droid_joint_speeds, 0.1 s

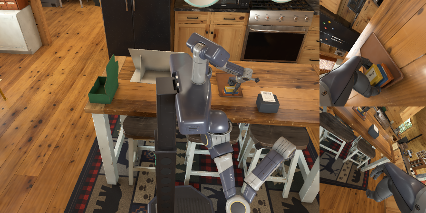R joints 72 59 -64 118 78 -87 -31, 414 -244 163, 19 -9 -98, 47 88 1, 39, tips 15 20 124, 24 74 125, 6 74 125, -10 40 66, -22 39 60. L joints 71 85 -111 79 54 -88 98, 404 531 40, -26 3 -97, -6 -100 -1, 52, tips 15 -11 124, 23 -79 126, 6 -77 126, -10 -43 56, -22 -42 51. Torso joints 657. Base. Camera -178 -1046 1170, 3 78 -62, 100 -5 -2

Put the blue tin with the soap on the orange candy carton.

[0.02, -0.01, 0.00, 0.00, 0.01, 0.00, -0.01, 0.60, 0.000, 0.000, 0.000, 0.000, 0.000, 0.000, 0.000, 0.000, 0.000, 0.000, 0.000, 0.000, 0.000, 0.000, 0.000, 0.00, 0.01, 0.00, 0.02, 0.00, -0.01, 0.01, 0.42, 0.000, 0.018, 0.001, -0.003, -0.013, 0.003, -0.001, -0.023, 0.002, 0.000, 0.000, 0.000, 0.000, 0.000, 0.000, 0.000, 0.000, 0.000, 0.00]
